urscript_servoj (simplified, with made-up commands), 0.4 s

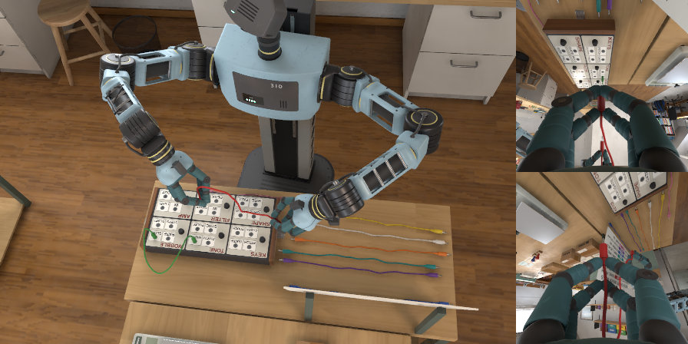R joints 127 32 -97 76 130 -70 -108, 549 -39 373, 28 59 -76, -90 43 0, 2, tips 19 -6 131, 19 12 131, -19 5 131, -19 -6 131. L joints 117 54 -101 90 -44 72 41, 515 143 262, 9 -66 -74, 99 13 0, 0, tips 19 3 131, 19 -7 132, -19 -10 130, -19 8 130. Torso joints 646. Base. Camera 965 296 1383, -45 -19 -87, -26 96 -8
right: servoj([2.2123, 0.5565, -1.6999, 1.3209, 2.2686, -1.2300, -1.8803])
right: rq_move(251)
right: set_thumb([0.019, -0.006, 0.131])
right: set_index([0.019, 0.012, 0.131])
right: set_middle([-0.019, 0.005, 0.131])
right: set_ring([-0.019, -0.006, 0.131])
left: servoj([2.0423, 0.9437, -1.7668, 1.5727, -0.7600, 1.2506, 0.7192])
left: rq_move(255)
left: set_thumb([0.019, 0.003, 0.131])
left: set_index([0.019, -0.007, 0.132])
left: set_middle([-0.019, -0.010, 0.130])
left: set_ring([-0.019, 0.008, 0.130])
set_torso([0.646])
set_base([0.000, 0.000, 0.0000])

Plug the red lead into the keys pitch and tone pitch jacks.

right: servoj([2.2896, 0.2405, -1.6309, 0.7963, 2.3522, -1.4912, -1.9890])
right: rq_move(255)
right: set_thumb([0.019, 0.003, 0.127])
right: set_index([0.019, -0.002, 0.125])
right: set_middle([-0.019, -0.006, 0.125])
right: set_ring([-0.019, 0.005, 0.125])
left: servoj([1.9059, 0.8514, -1.8288, 1.6459, -0.8336, 0.9987, 0.7308])
left: rq_move(254)
left: set_thumb([0.019, -0.004, 0.127])
left: set_index([0.019, 0.008, 0.125])
left: set_middle([-0.019, 0.001, 0.125])
left: set_ring([-0.019, -0.003, 0.125])
